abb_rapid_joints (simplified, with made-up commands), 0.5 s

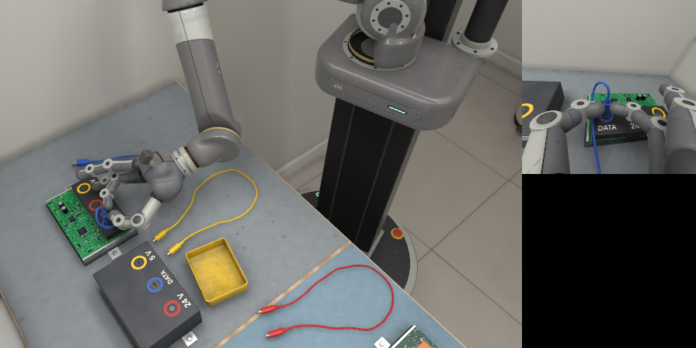R joints 69 70 28 126 7 -87 79, 565 -335 923, 84 -45 -31, -45 -89 9, 7, tips 0 -19 158, 30 93 177, 0 11 162, -30 93 177. Torso joints 874. Camera 848 218 1701, -54 -34 -77, -54 84 1
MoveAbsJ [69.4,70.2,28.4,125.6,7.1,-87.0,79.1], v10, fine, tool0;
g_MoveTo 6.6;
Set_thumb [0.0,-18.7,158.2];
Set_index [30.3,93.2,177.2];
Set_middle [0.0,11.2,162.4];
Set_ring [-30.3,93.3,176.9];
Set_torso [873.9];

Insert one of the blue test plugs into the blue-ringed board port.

MoveAbsJ [69.1,71.2,28.0,124.9,7.1,-87.4,78.8], v20, fine, tool0;
g_MoveTo 0.0;
Set_thumb [0.0,-0.6,146.2];
Set_index [30.3,93.7,177.0];
Set_middle [0.0,-17.8,139.3];
Set_ring [-30.3,93.7,176.8];
